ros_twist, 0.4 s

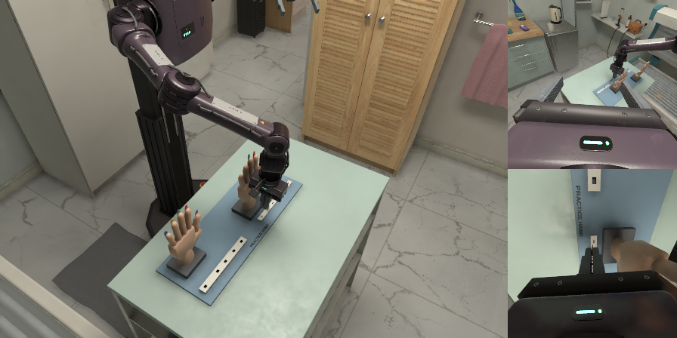R 564 -254 91, -10 -1 -99, -99 -5 10, 2. L 416 218 518, 64 -65 -41, -69 -72 5, 110. Base. Camera 968 -987 1107, -36 60 -71, 86 52 0

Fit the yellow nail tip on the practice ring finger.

right_twist: {linear: {x: 0.027, y: -0.050, z: 0.181}, angular: {x: -0.07, y: -0.09, z: 1.58}}
right_gripper: {position: 0.000}
left_twist: {linear: {x: 0.001, y: 0.001, z: 0.000}, angular: {x: 0.00, y: 0.00, z: 0.00}}
left_gripper: {position: 0.110}
cmd_vel: {linear: {x: 0.000, y: 0.000}, angular: {z: 0.000}}
